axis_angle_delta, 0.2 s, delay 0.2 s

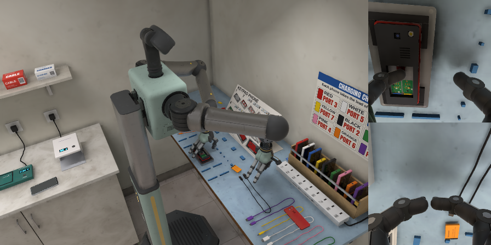R 456 -288 924, 0 1 -100, -97 -25 0, 2, tips 0 -11 129, 23 103 129, 0 9 130, -23 103 129. L 304 49 883, 0 1 -100, 100 -1 0, 62, tips 0 41 139, 23 -103 129, 0 -39 140, -23 -102 129. Base. Camera -286 -1141 2066, 29 75 -59, 90 -43 -10

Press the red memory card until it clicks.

right position: 0.0 0.0 0.0; gripper: 0.3; thumb: 0.0 0.0 0.0; index: 0.0 0.0 0.0; middle: 0.0 0.0 0.0; ring: 0.0 0.0 0.0
left position: 0.1 0.1 1.6; rotation: -0.02 -0.96 0.26 0.7; gripper: 6.4; thumb: 0.0 0.0 0.0; index: 0.0 0.0 0.0; middle: 0.0 -0.1 0.2; ring: 0.0 0.0 0.0
base: 0.0 0.0 0.0
